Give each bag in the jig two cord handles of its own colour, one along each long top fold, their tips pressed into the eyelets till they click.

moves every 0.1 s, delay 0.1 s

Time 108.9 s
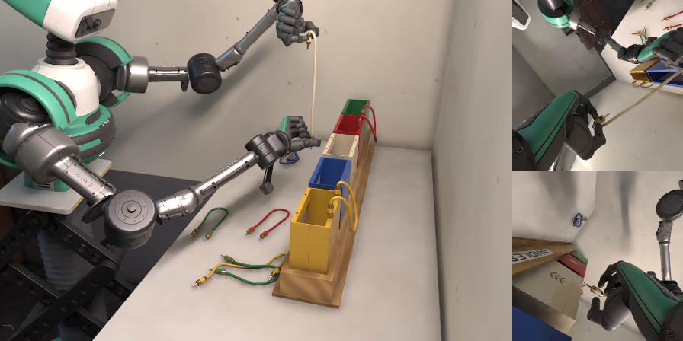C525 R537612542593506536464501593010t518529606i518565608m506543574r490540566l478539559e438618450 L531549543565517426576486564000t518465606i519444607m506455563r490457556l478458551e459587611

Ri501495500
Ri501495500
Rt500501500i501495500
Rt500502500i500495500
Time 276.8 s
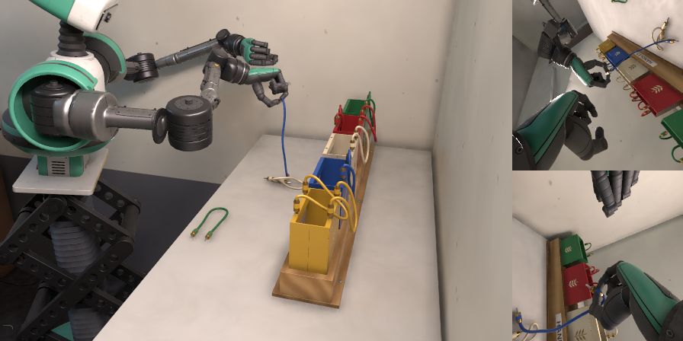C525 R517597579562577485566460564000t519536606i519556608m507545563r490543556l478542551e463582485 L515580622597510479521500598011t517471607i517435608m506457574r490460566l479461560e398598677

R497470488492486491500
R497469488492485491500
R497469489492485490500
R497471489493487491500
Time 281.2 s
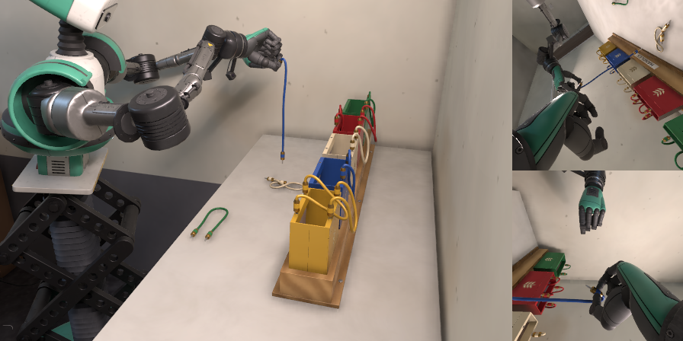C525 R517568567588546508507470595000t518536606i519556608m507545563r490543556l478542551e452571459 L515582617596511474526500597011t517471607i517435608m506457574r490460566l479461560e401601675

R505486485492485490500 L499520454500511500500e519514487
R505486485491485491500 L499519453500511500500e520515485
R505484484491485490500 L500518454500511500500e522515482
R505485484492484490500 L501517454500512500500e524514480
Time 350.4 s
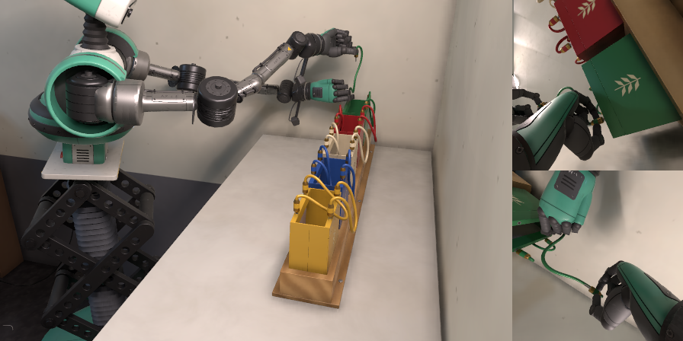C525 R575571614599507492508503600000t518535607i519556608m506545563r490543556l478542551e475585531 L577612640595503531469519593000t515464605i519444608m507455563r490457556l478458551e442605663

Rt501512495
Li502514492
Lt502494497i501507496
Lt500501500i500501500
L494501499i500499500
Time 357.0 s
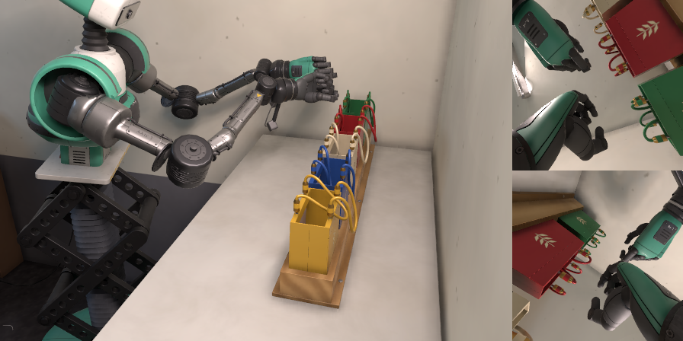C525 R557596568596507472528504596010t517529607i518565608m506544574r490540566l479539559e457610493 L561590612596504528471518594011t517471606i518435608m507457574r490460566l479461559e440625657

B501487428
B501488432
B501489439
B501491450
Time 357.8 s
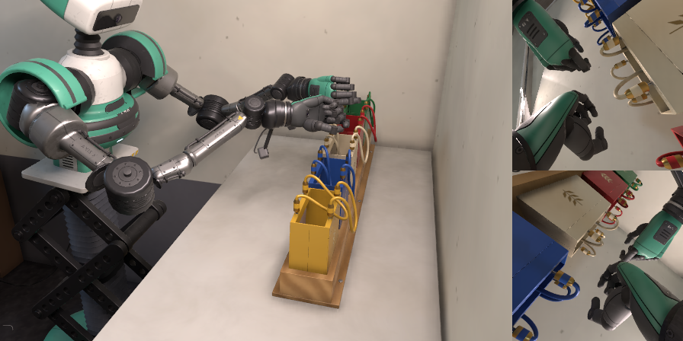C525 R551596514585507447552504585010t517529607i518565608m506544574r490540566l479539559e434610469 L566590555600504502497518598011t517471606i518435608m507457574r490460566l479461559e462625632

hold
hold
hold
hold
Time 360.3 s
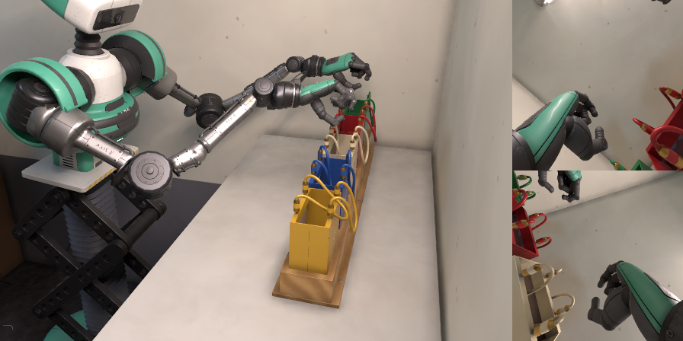C525 R556595533574563476567436537010t517529607i518565608m506544574r490540566l479539559e441614491 L580593608579561490449574544011t517471606i518435608m507457574r490460566l479461559e460624637

R503498509518503501500e502499507 L510501531485496510500
R502499509518503501500e502497505 L509500532484496511500
R502498509519503501500e503495503 L509500531485496510500
R502499509519502501500e503495503 L508500526488496508500
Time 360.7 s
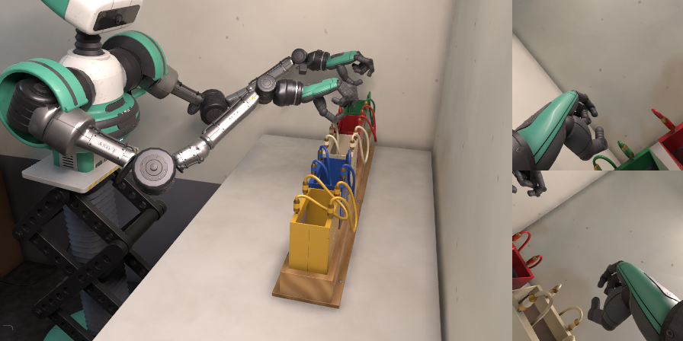C525 R557595538572569490570430515010t517529607i518565608m506544574r490540566l479539559e442613494 L584594621570568479436573523011t517471606i518435608m507457574r490460566l479461559e463620638

R503499509518502502500e503495502 L506501520491497507500
R503499507515502501500e503494500 L504500514493498505500
R502500505512502501500e503494498 L502501509496499503500
R501499503508501501500e502495497 L501500504498499501500
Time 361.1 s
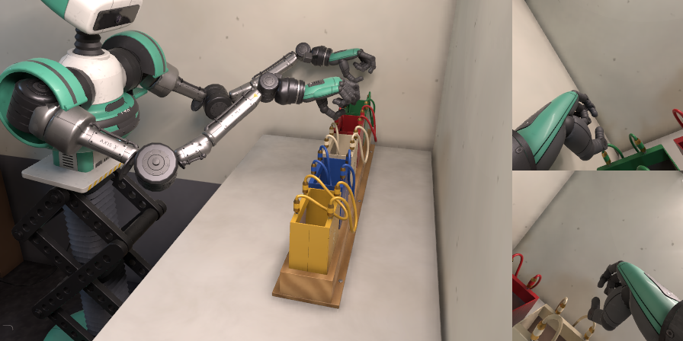C525 R558595542570571505571430496010t517529607i518565608m506544574r490540566l479539559e443610494 L586595628564571472429569512011t517471606i518435608m507457574r490460566l479461559e465617639

R500500502505501501500e502496497 L500499501
hold
R500500501501500500500
hold
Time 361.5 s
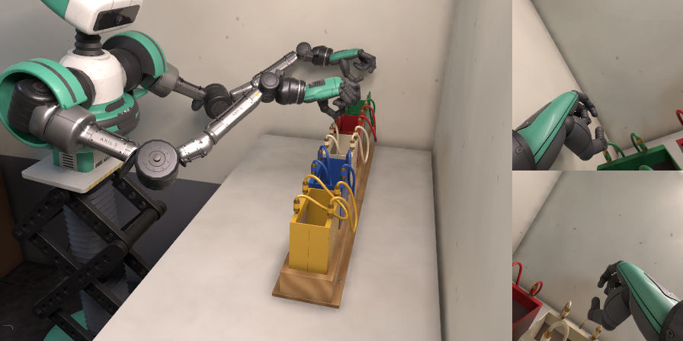C525 R558595543569571509572431491010t517529607i518565608m506544574r490540566l479539559e444609493 L586595629564571471428569511011t517471606i518435608m507457574r490460566l479461559e465617639

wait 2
Lt504498501i499497502m500500501
Lt525486502i499483509m499501515r500501505l500500501
Lt542469495i501449506m497472545r499491534l500501513
Lt543452482i503433490m497419544r494449553l493479540
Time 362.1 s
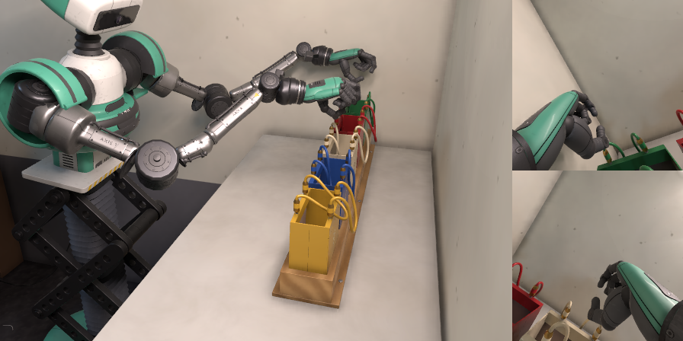C525 R558595543569571510572431491010t517529607i518565608m506544574r490540566l479539559e444609493 L586595629564571472428569511009t533464609i517424615m506458584r490461570l478461560e465617639

Lt522445470i507448484m499398514r493404530l482436537
Lt496452469i509475486m501423486r494411501l481422514
Lt487471480i507491492l488442489
Lt490489493i504494494m500490491r500486490l497477487
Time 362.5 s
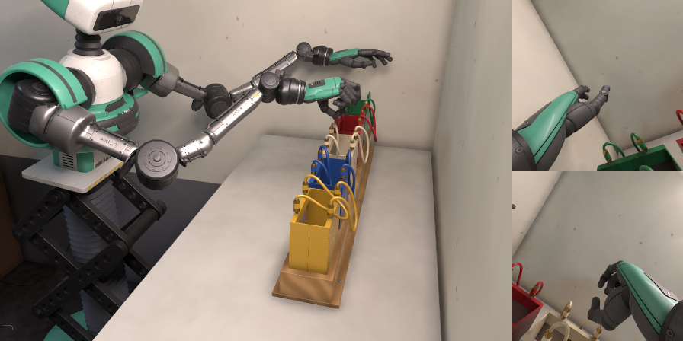C525 R558595543569571509572431491010t517529607i518565608m506544574r490540566l479539559e444609493 L586595629564571472428569511029t564402577i525361602m504355611r483367609l461393599e465617639

Lt495497499m500493493r500491491l500492493
Rt504501500i499503501m500500501 Lt498499501i500498498l500494494
Rt524513502i498519508m499502517r500499507l500500501 Lt498500501
Rt542531495i499548507m498527545r499507532l500500514 Lt499500501
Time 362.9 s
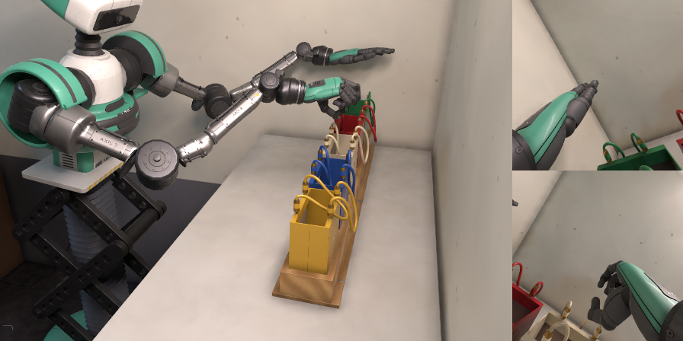C525 R558595543569571509572431491010t520530607i517567609m506544575r490540566l479539560e444609493 L586595629564571472429569511030t556396574i527356597m504347602r483356598l460378587e465617639

Rt543548482i506565493m497579544r494547553l492522540 Lt499500500
Rt522555470i507555481m499599514r493592533l482565537 Lt500500499
Rt498548468i509530482m500581482r494591501l481577513
Rt488529480i506511491m501538477l487560485 Lt501500500
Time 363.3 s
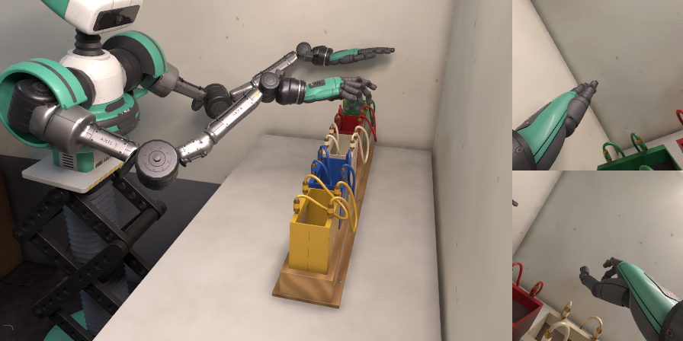C525 R558595543569571510572431491035t569584587i522637603m503631620r484607621l466580606e444609493 L586595629564571472428569511030t555396574i527357597m504347602r483355597l460377585e465617639

Rt490512493i504504496m501511490r500517488l497525484
Rt494503500m500503496r500508492l500509491 Lt499499500
Rt497501501r500506494l501504497 L500504500
Rm500501499l501502498 L501513501t501500500
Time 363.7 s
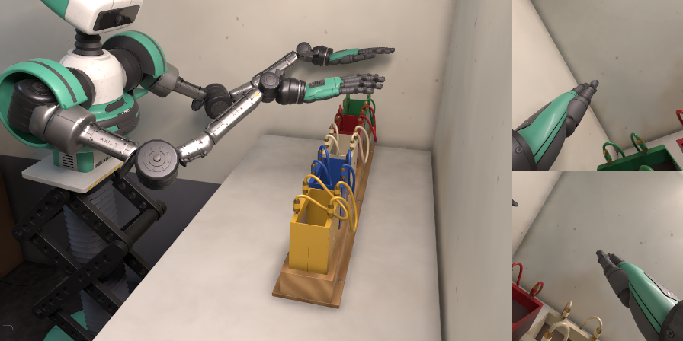C525 R558595543569571509572431491029t557604574i527643597m504652603r483641601l460621586e444609493 L586595629564571472429569511030t556396574i527357597m504347602r483355597l460377585e465617639

L501524501t499500500
Rl500501499 L502532500
Rt501499500l500502498 L502536500t497499500
Rt501500500 L501537500t498499500
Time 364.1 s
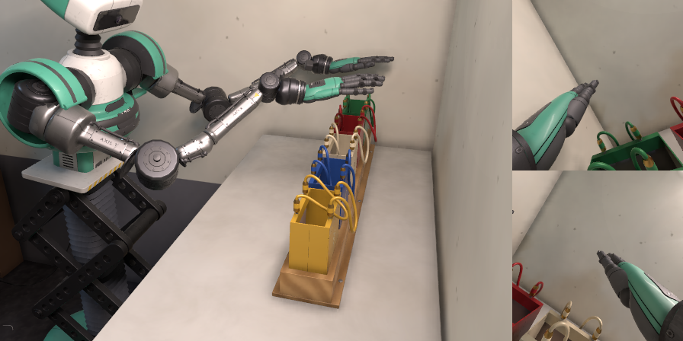C525 R558595543569571509572431491030t556604574i527644596m504653602r483645598l460622586e444610493 L587606629564571472429569511030t556396574i527357597m504346602r483355597l460377585e462621638

Rt499500500l500501498 L500533501t498499500
R499499500t499500500 L500529500t501500500
L501523500
Rl499501499 L502520499
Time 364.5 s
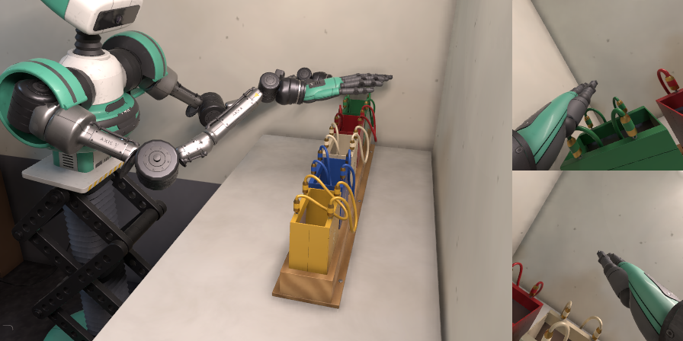C525 R558595543569571510572431491030t555604574i527644596m504653602r483645598l461622586e444610493 L587619629564571472429569511029t555396574i527357597m504346602r483355597l460377585e459625637

L503517499t499500500
Rl499502498 L503516499t501501500
Rl500502498 L502517499t501500500
L503517499t501500500
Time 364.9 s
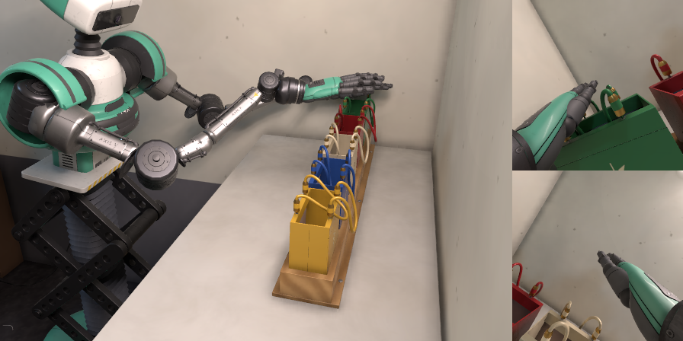C525 R558595543570571510572431491030t555604574i527644596m504653602r483645598l460623585e444610493 L588624629564571472428569511030t555396574i527357597m504346602r483355597l460377585e460625636

L503515499
L502515499
Rl500499501 L502515498t501501500
L502515498
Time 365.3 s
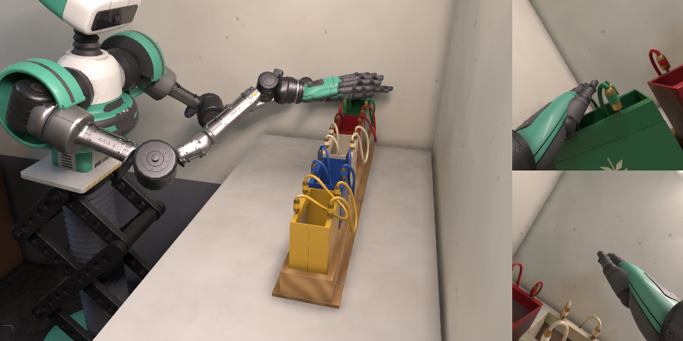C525 R557594543570571510572431491030t555604574i527644596m504653602r483645598l460624584e443610493 L588626629564572473428568512030t556396574i527357597m504346602r483355597l460377585e460625636

Rl500499501 L502515498t499500500
hold
hold
R504511500 L502504498
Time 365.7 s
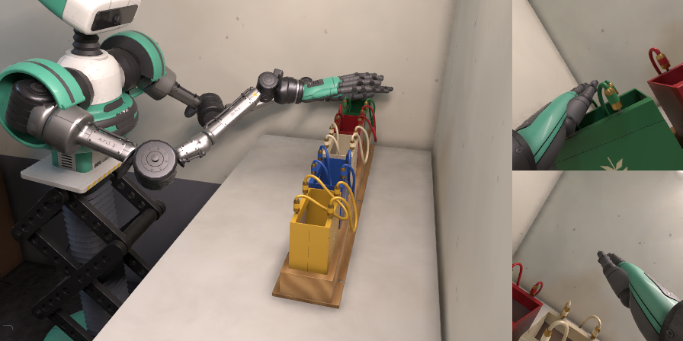C525 R557594543570571510572431491030t555604574i527644596m504653602r483645598l460623585e444610493 L588626629564573474427568512030t555396574i527357597m504346602r483355597l460377585e460625636

R505521500 L502493497
R506532499 L503482497
R505536498 L502473498
R503539498 L500468499
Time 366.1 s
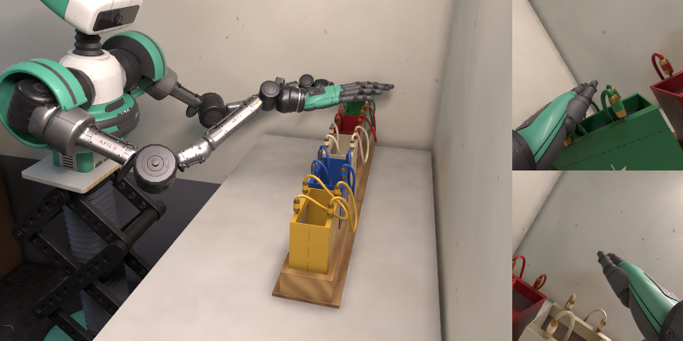C525 R559604543569572509572431491030t555604574i527644596m504653602r483645598l460623585e441615494 L589621629563572472428568511030t555396574i527357597m504346602r483355597l460377585e461623636

R501538499500500499500e491513502 L498469499
R500533500 L499478500
R501527499 L500487500
R502523500e498504499 L500495500
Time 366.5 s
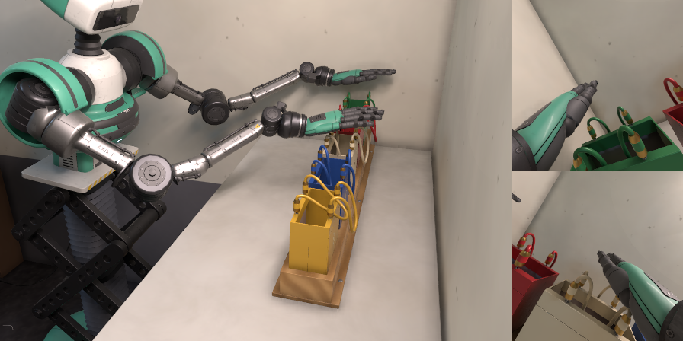C525 R560619542570571509572431491030t555604574i527644596m504653602r483645598l460623585e438619495 L589610628564571472428569511030t555396574i527357597m504346602r483355597l460377585e463620637

R502520499e501499496 L500498500
R503516498e500498497
R503518497
R503517498
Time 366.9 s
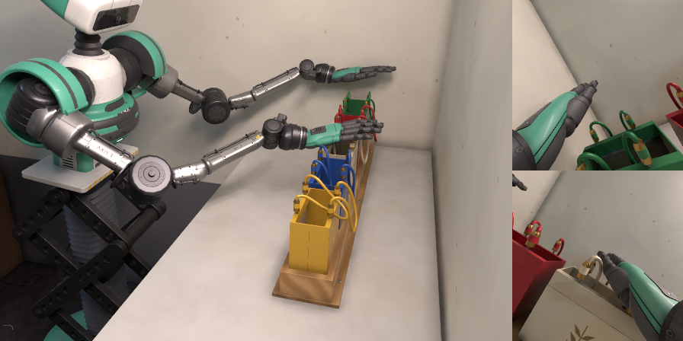C525 R561625542570571509572431491030t555604574i527644596m504653602r483645598l460623585e438618494 L589609628565571472429569511030t555396574i527357597m504346602r483355597l460377585e463620637

R503518498
R503518497
R504518497
R504518497r499500501
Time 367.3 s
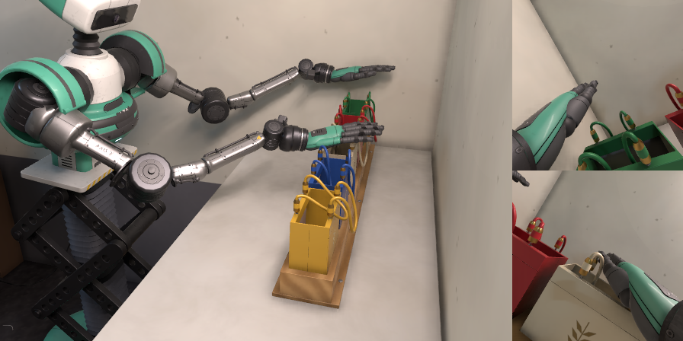C525 R560626542568573509573432492030t555604574i527644596m504653602r483645597l460623585e439618494 L588609628565571472429569511030t555396574i527357597m504346602r483355597l460377585e463620637

R504518497
hold
Rt501500501r500499501
Rr500499500
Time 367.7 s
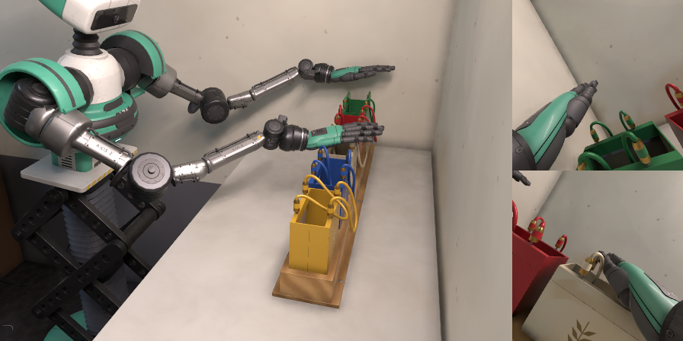C525 R560626542568573509574433493030t555604574i527644596m504653602r482647596l460623585e439618494 L588609628565571472429569511030t555396574i527357597m504346602r483355597l460377585e463620637

hold
L504503500
L506504500
Rr499501498 L507504500
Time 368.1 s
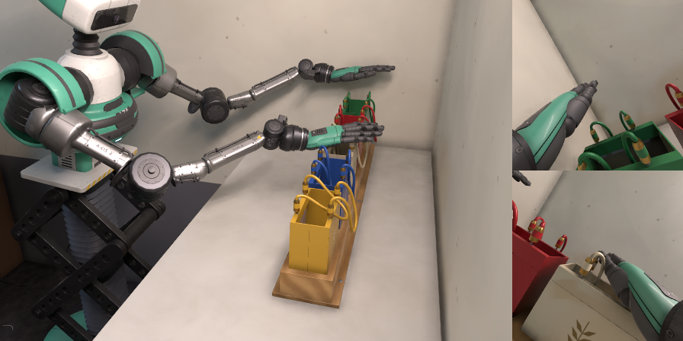C525 R560626542568573509574433493029t555604574i527644596m504653602r483645598l460623585e439618494 L588609628565571472429569511030t555396574i527357597m504346602r483355597l460377585e463620637

Rr499501498 L506504500
Rr499501497
Rr499501496
Rt501499501r499502495
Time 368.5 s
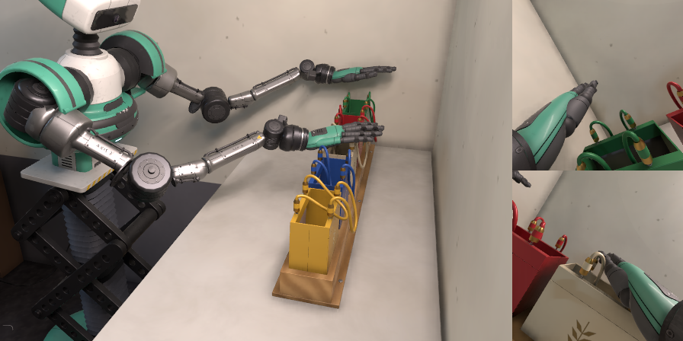C525 R560626542568573509574433493029t555604574i527644596m504653602r482645598l460623585e439618494 L589610629565571472429569511030t555396574i527357597m504346602r483355597l460377585e464620637

Rr499502494 L503502499
R504510497r500501497 L501502493
R504500496r500501498 L497503484
R504488497r501501500 L492504473
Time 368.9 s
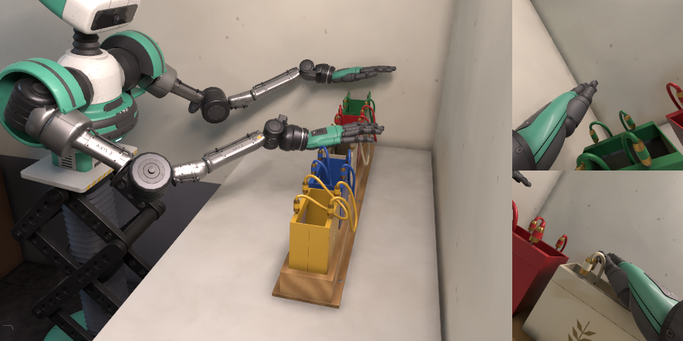C525 R560626542567574509574433492030t556604574i527644596m504653602r481647592l460623585e439618494 L589610627565571472429569511030t555396574i527357597m504346602r483355597l460377585e463621636

R503476497 L488503465
R501469498r500501501 L486507464
R499469499t500501499r500499503e505489495 L486516468500501501500
R499477500r500497505 L490523480
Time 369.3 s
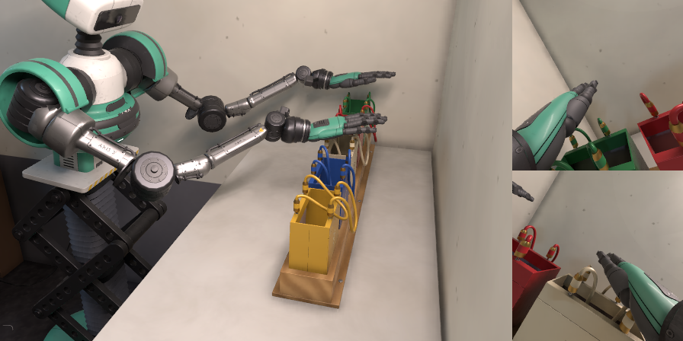C525 R562617541569571509572431491030t556603575i527644596m504653602r482649592l460623585e441615493 L584612613564571472429569511030t555396574i527357597m504346602r483355597l460377585e458629632

R500485501r501496505 L496525492
R500493501t499500500 L501524498
Rt500500501r500499501 L503522500
L503518500
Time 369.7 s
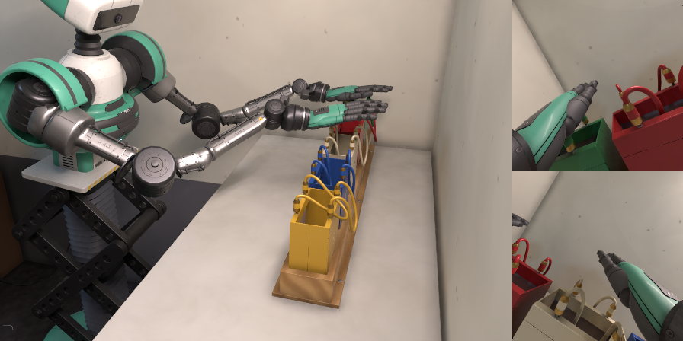C525 R562611542570571509572431491029t556604574i527644596m504653602r483645597l460623585e442613492 L583622609564572471428569511030t555396574i527357597m504346602r483355597l460377585e456631631

L502519500
Rt501500500 L503520500
Rt499500500 L504521500499500500500
Rt500500499 L504519499
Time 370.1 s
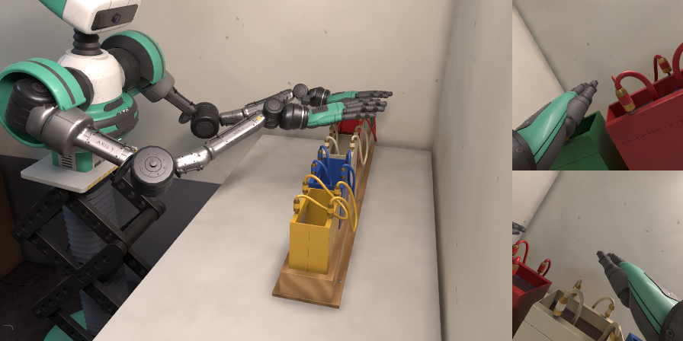C525 R561610541570571509571431491030t557603575i527644596m504653602r482645597l460623585e441613492 L583625610563572472428568512030t555396574i527357597m504346602r483355597l460377585e456631631

Rt497501500 L503520498
Rt498501500 Le496506495
Rt498501500
Rt501500500
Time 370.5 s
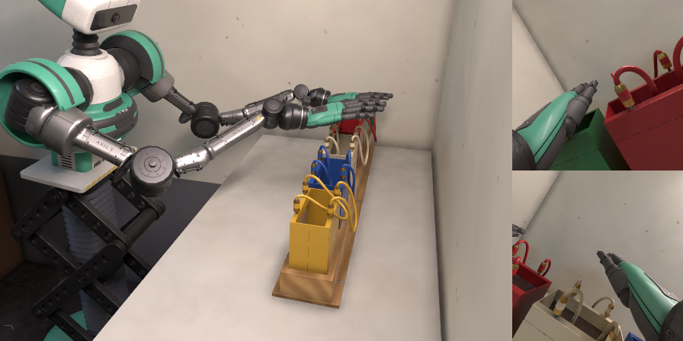C525 R560610541570571509571431490029t555604574i527644596m504653602r482645597l460623585e441613492 L583626610562573473427567512030t555396574i527357597m504346602r483355597l460377585e456631630

hold
L503519497
Rt501500500
R504503501
R506504501t499500500
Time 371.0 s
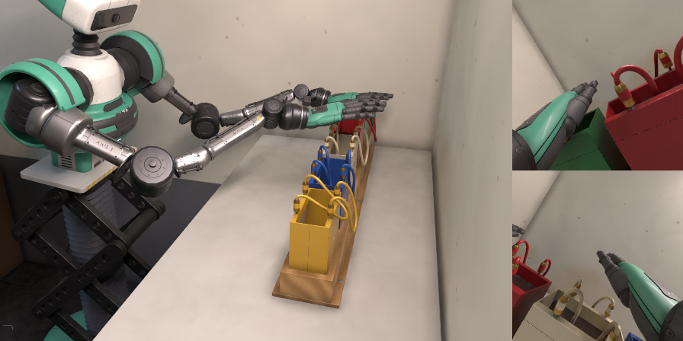C525 R561610541570571509571430491030t557603574i527644596m504653602r482645597l460623585e441613492 L583626610562574474426567512030t555396574i527357597m504346602r483355597l460377585e456631630

R507505502t497501500
Rt496501500
R505503501t499501500
hold
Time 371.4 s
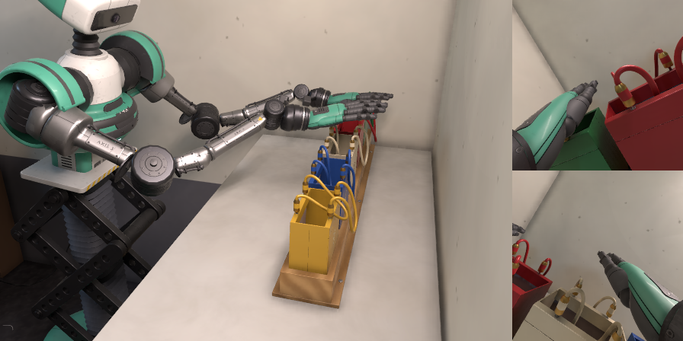C525 R561611541570571509571431491029t554605574i527644596m504653602r482645597l460623585e442613493 L583626610562574474426567512030t555396574i527357597m504346602r483355597l460377585e456631630

hold
R501501492500503501500 L503508497
R497501482500506501500 L503497497
R493502473500509500500 L503485497
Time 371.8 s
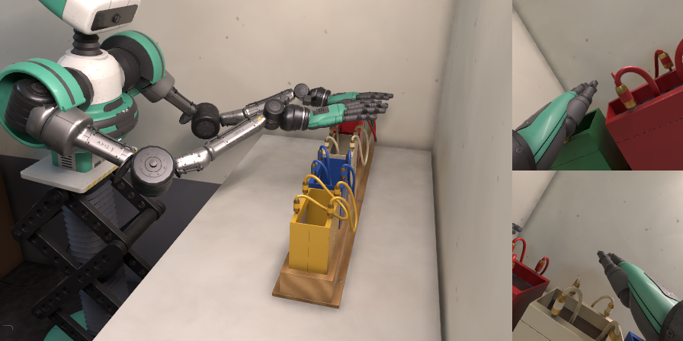C525 R561611538570571507571431487029t555604574i527644596m504653602r482645597l460623585e441614491 L584625610562574473426566512030t555396574i527357597m504346602r483355597l460377585e457631630

R490501468500510500500 L502474497
R488500465500511500500e491506484 L501469499
R487502465500511501500 L499470500
R488510469500509501500 L499479500
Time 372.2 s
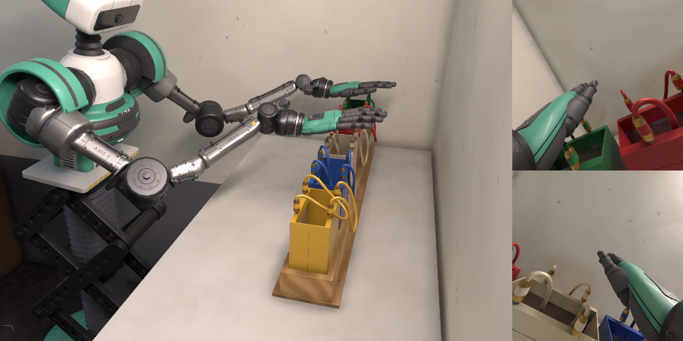C525 R556612523570571496569431477029t555604574i527644596m504653602r482645597l460623585e437617485 L584614609563572471428568511030t555396574i527357597m504346602r483355597l460377585e459628630

R491519474500506500500 L500487500
R495524484 L500495500
R499524494
R501521499
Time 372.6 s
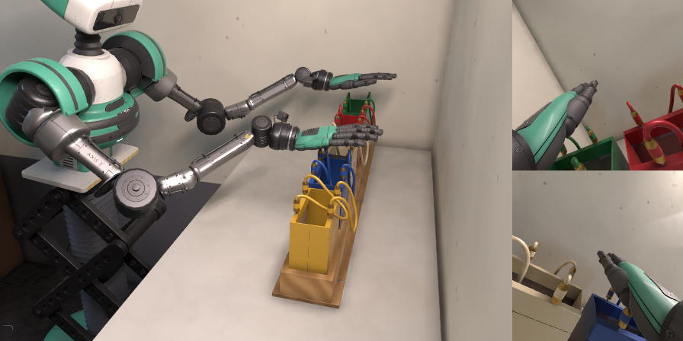C525 R554620515570571492567431473029t555604574i527644596m504653602r482645597l460623585e433622482 L584610609564572471428568511030t555396574i527357597m504346602r483355597l460377585e460627630

R502518499
R502516498
R502518498
R503519497
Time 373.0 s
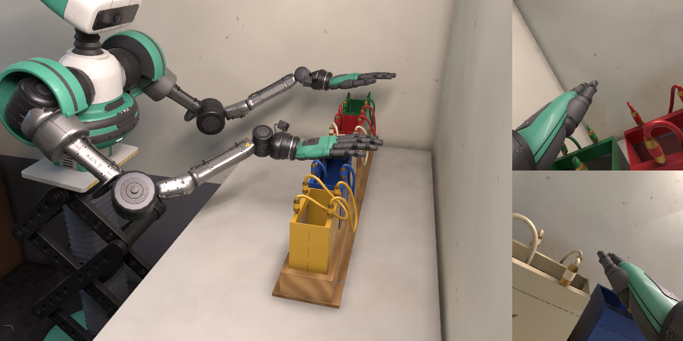C525 R554624515569572492568431474029t555604574i527644596m504653602r482645597l460623585e432623483 L584610610564571471428569511030t555396574i527357597m504346602r483355597l460377585e460627630

R504520497
R504520496e497504499
R504520496
hold
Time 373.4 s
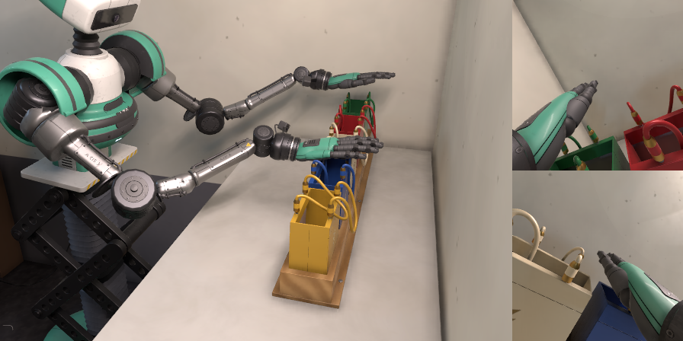C525 R554626515568573492570433474029t555604574i527644596m504653602r482645597l460623585e432622483 L583610610564571471428569511030t555396574i527357597m504346602r483355597l460377585e460627630

hold
L503501500
hold
L503502499
